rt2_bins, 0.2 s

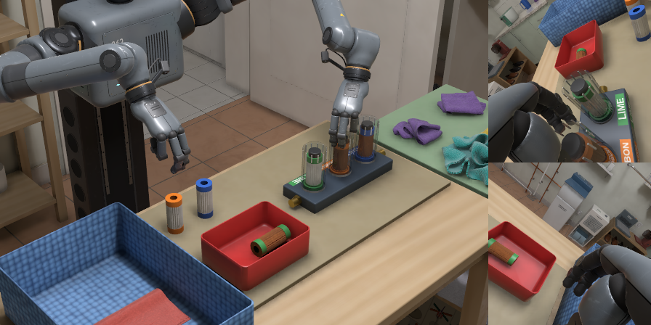R 535 -211 1078, 0 0 -100, 100 0 0, 49, tips 17 14 123, 26 79 125, 6 80 125, -13 40 67. L 592 253 980, -2 1 -100, -53 84 1, 50, tips 17 -13 124, 26 -79 125, 6 -80 124, -13 -41 57. Base. Camera 1739 -1017 1990, -64 54 -54, 65 76 -1

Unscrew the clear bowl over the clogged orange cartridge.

0 128 128 128 128 128 128 125 128 128 128 128 128 128 128 128 128 128 128 128 128 128 128 129 128 179 161 128 128 128 128 128 128 128 128 128 128 128 128 128 128 128
